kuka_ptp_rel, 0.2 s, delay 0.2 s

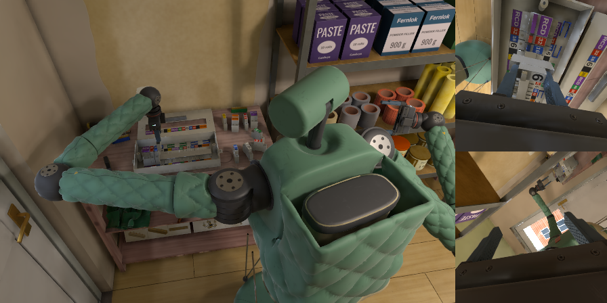R joints -48 29 68 134 -30 76 -132, 282 -515 273, 50 86 5, -31 23 -92, 110. L joints 88 64 -90 116 88 -89 128, 681 346 152, 0 1 -100, 97 -24 0, 44. Torso joints 691. Base. Camera -461 454 1139, 66 -26 -71, -38 -92 -2

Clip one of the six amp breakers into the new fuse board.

R: PTP_REL {A1 0.03, A2 -0.24, A3 -0.44, A4 -0.14, A5 -0.28, A6 0.19, A7 -0.38}
L: PTP_REL {A1 -1.95, A2 -0.11, A3 -0.86, A4 -0.25, A5 -1.80, A6 2.24, A7 -0.05}
L: GRIP(31.7)
SET_torso({t1 4.4})
